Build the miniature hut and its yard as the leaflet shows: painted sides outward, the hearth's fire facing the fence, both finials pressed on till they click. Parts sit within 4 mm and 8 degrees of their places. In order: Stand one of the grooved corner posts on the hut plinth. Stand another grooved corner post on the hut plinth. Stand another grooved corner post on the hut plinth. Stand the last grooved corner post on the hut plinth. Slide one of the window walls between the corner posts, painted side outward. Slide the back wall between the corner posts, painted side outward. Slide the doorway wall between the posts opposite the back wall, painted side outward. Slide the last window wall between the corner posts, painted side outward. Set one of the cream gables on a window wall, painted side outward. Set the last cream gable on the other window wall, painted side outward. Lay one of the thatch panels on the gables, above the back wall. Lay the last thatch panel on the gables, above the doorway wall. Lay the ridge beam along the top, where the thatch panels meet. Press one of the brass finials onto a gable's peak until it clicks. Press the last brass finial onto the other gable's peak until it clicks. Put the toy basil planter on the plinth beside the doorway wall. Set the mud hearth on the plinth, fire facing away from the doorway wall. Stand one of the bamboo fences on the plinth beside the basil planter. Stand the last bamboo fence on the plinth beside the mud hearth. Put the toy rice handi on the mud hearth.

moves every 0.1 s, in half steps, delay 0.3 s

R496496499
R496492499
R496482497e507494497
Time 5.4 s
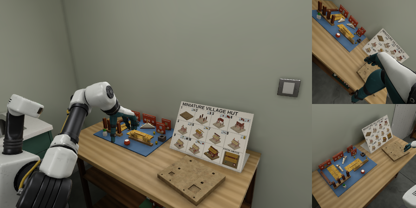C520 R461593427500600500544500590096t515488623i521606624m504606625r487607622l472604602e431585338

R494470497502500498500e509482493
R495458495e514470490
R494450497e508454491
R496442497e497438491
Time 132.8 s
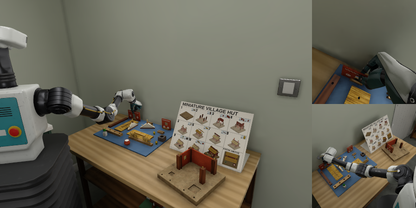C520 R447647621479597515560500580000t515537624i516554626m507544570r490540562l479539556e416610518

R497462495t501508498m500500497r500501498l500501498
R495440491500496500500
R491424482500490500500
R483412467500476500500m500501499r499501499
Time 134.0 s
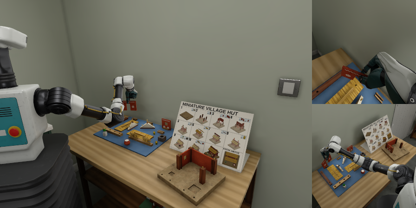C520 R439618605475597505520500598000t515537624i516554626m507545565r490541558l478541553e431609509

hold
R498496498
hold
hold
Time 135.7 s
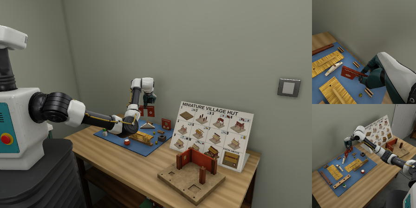C520 R480616560475596508531501595000t515537624i516554626m507545565r490541558l478541553e456608472

B467486422
B468486426
B471487430
B474488437
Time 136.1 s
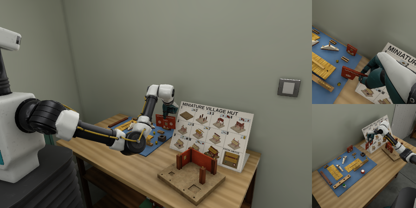C520 R511616512477596514553501585000t515537624i516554626m507545565r490541558l478541553e467608432

B477490445
B481491455
B486493465
B491495477
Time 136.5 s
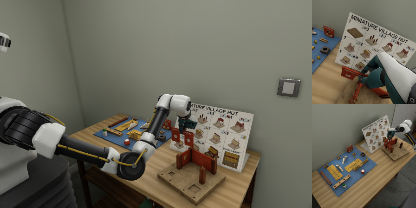C520 R528616465480596518569500573000t515537624i516554626m507545565r490541558l478541553e470608396

B495498489
hold
hold
hold
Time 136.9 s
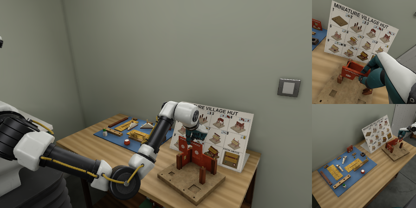C520 R533615443482596520575500566000t515537624i516554626m507545565r490541558l478541553e468608376

hold
hold
hold
hold
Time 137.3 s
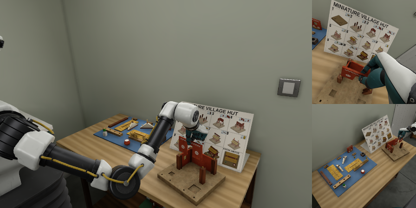C520 R533616444482596519575501566000t515537624i516554626m507545565r490541558l478541553e467608375

hold
R498508498500506500500
R499522496500510500500
R497530495498510500500
R496524497t502508498i501493498r500501499
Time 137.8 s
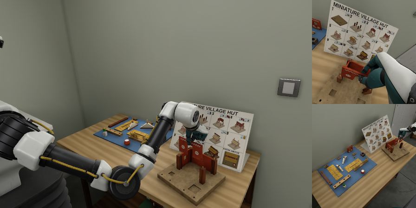C520 R533616443482596520575501566000t515537624i516554626m507545565r490541558l478541553e468608375

R496514499500502500500
hold
hold
hold
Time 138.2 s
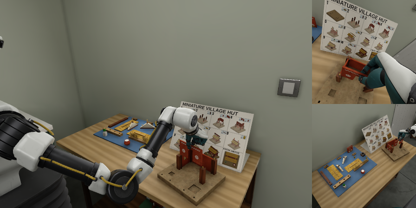C520 R533621443483597520579501562000t515537624i516554626m507545565r490542558l478541553e466611374

R498494500502498498500
R498494498505496497500
hold
hold
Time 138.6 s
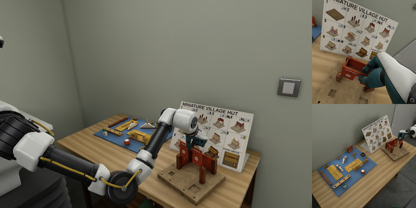C520 R533622443483596520579501561000t515538625i516555626m507545565r490542557l478541553e466611373

R496496499500500498500
hold
hold
hold
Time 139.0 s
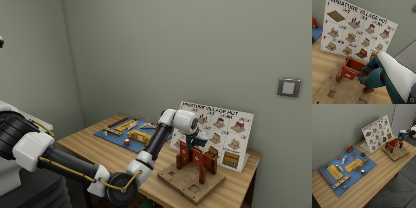C520 R534622442484596522578499563000t515538625i516555626m507545565r490542557l478541553e466611371

hold
R496500499502500500500
R496504499
R496508499
R498508500
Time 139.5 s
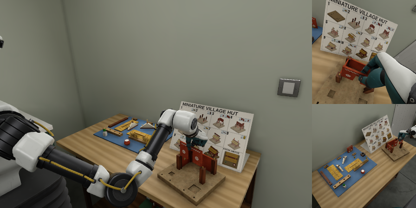C520 R533622442485596522578498563000t515538625i516555626m507545565r490542557l478541553e465611371

R498506500
hold
hold
hold
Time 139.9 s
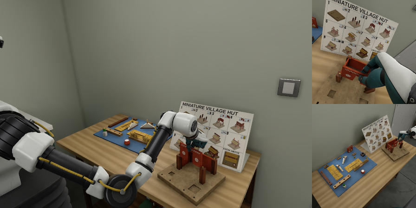C520 R533624442484596523578498563000t515538625i516555626m507545565r490542557l478541553e465612370

R496512499
R496530499
R496544501
R496548501500498498500
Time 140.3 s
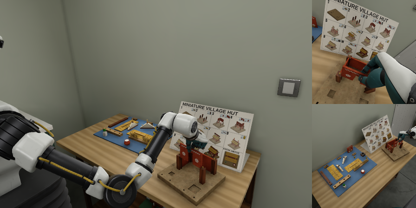C520 R533625442484596523578498563000t515538625i516555626m507545565r490542557l478541553e465612370

R496550499
R496550499
R498540500
R498532500
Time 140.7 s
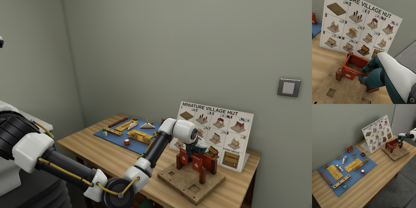C520 R533633443484596523578498563000t515538625i516555626m507545565r490542557l478541553e463615369

R498516500
hold
hold
hold
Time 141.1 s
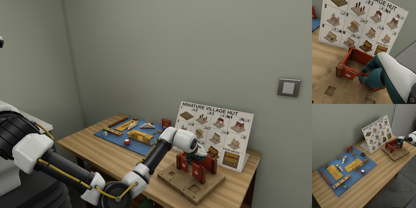C520 R533642443485596523577497563000t515538625i516555626m507545565r490542557l478541553e460618369

hold
Rt501504499i501496499
Rt500499500i500499500
Rt500498500i500502500
Rt500496500i499504500
Rt500492500i499510499m500500502r500500502l500500502
Rm500498504l500500503
Rt500496500i499505500m500499503r500498506l500500503
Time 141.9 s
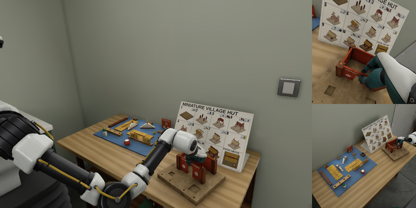C520 R533643443485596523577497563000t515536625i516555626m507545565r490542557l478541553e460618369

Ri500501500m500498505l501498505
Rt500501500r500500504l501498503
Rm500499504r500500502l501499503
Rr500500502
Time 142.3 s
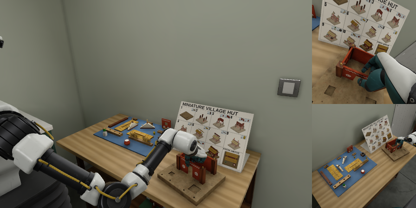C520 R533643443485596523577497563010t515529625i515564626m507543568r490542560l478541555e460618369

Rm500501502
Rr500500502
R496494499
R496482499m499501501
R496466499
R493444503
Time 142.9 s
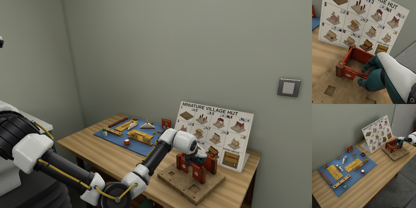C520 R533643443485596523577497563008t515530625i515564626m507543573r490540565l479539559e460618369

R490430508
R481426517
R472436523
R470454523
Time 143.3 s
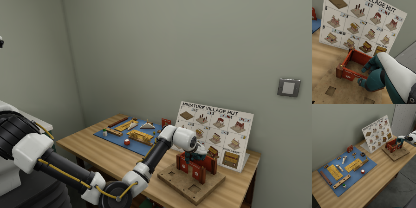C520 R533638443485596523577497563009t515530625i516564626m506544574r490540566l479539559e461617369

R477472516
R486488508
R493494503
hold
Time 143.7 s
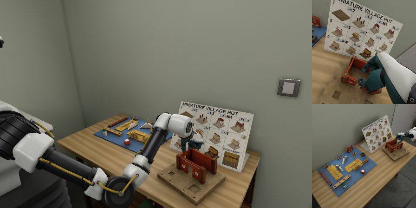C520 R529626447485596523577497563009t515530625i516564626m506544574r490540566l479539559e463615372

R496496499
hold
B500499503
B502496511
B504493522
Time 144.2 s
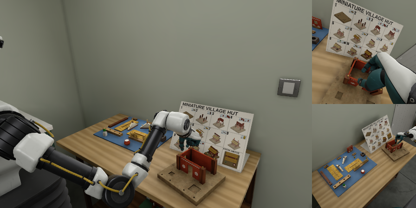C520 R527625448485596523577497563009t515530625i516564626m506544574r490540566l479539559e462616373

B507489534
B509485545
B511482554
B512480562
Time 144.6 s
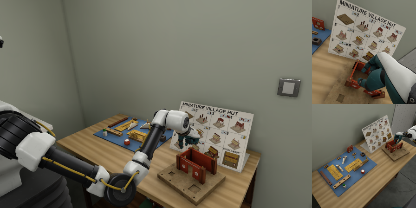C520 R527624453484596522575497566009t515530625i516564626m506544574r490540566l479539559e465616377

B513477570
B514476574
B516475577
B516475579
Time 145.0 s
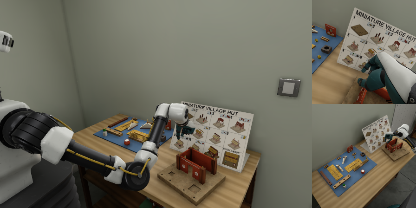C520 R524625478481596519564497577009t515530625i516564626m506544574r490540566l479539559e475616393

B516475578
B515476575
B514478570
B513479565
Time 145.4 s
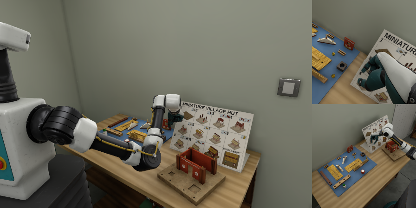C520 R513625514477596514545497589009t515530625i516564626m506544574r490540566l479539559e484616420

B511481557
B509485547
R499494496500500500500 B507488538
R496494497 B505492526
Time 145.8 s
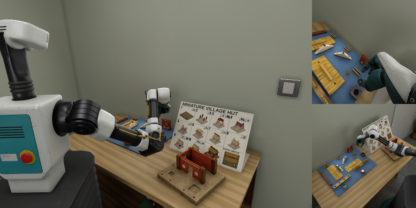C520 R495625544474596509525497597009t515530625i516564626m506544574r490540566l479539559e487616446

B503495514
hold
hold
hold
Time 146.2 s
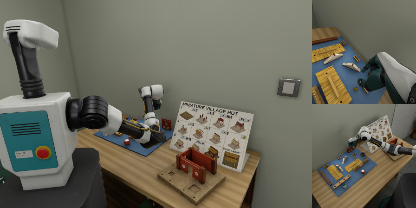C520 R483625559473596506513498599009t515530625i516564626m506544574r490540566l479539559e486616460

hold
hold
R513496506499508496500
R530496515495518491500
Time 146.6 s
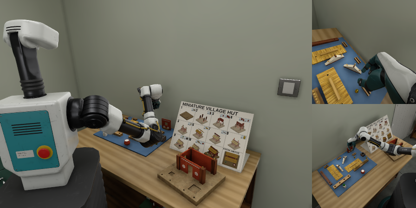C520 R482624559473596506513498599009t515530625i516564626m506544574r490540566l479539559e486616461

R556500528493532484500
R574508539491542480500
R587518546490548476500
R587528546488548476500
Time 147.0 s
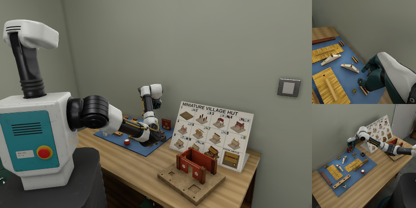C520 R485624561476597506518499598009t515530625i516564626m506544574r490540566l479539559e484615463

R575540537490542478500
R556548528493532481500
R532546514496518487500
R511536504499508494500
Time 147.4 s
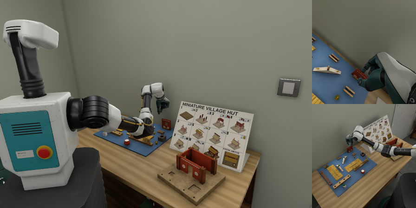C520 R502629570491600503546501589009t515530625i516564626m506544574r490540566l479539559e475610475

R502518498
R498506498
hold
hold
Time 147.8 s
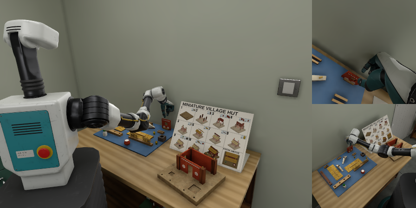C520 R511638574499600500559501581009t515530625i516564626m506544574r490540566l479539559e470606480

hold
R497512495
R495528495500502498500
R495536495
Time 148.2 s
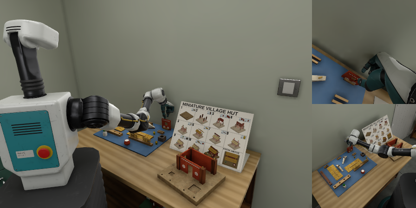C520 R511639574500600500559500581009t515530625i516564626m506544574r490540566l479539559e469607480

R496528497
R499516496
hold
hold
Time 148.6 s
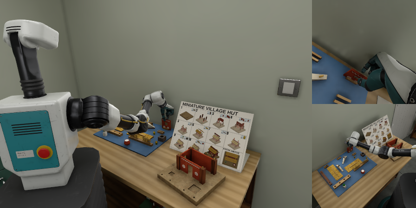C520 R510645574500600500560500580009t515530625i516564626m506544574r490540566l479539559e469609479

hold
Rt500506500i500495500
hold
Rt500506500i500494500
Rt500506500i501494500
